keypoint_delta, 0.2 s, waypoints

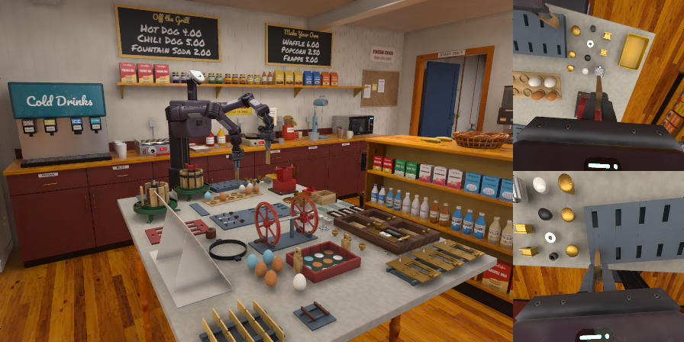R -152 503 2307, 0 100 0, -79 0 -61, 12. L 81 352 2275, 0 100 0, 80 -1 61, 10. Base. Camera 621, 0 22 98, 100 1 0

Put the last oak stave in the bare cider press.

R500500500490500493509500507 L500500500492500494508500506 B500500500
